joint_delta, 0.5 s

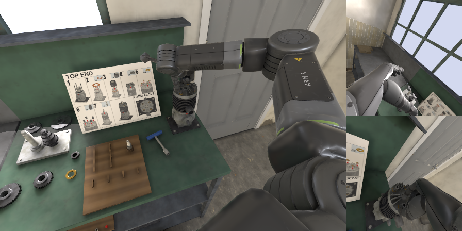R joints 102 53 -109 97 53 -91 106, 524 -392 1058, 5 -10 -99, 50 -86 11, 12, tips 11 26 125, 15 63 125, 6 43 74, -10 41 66, -21 39 60. L joints 75 117 -16 132 103 -66 107, 279 351 1432, 71 -55 -43, -62 -78 -3, 96, tips 15 12 123, 21 -106 124, 4 -106 125, -13 -107 122, -28 -104 102. Torso joints 378. Base. Head -34 45. Camera 55 -45 1472, 59 -39 -71, -55 -83 0

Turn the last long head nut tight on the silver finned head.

R509545496553488490506496t503504500i500500500m500500500r500500500l500500500 L500499500498501499499500 B501500500 E500500
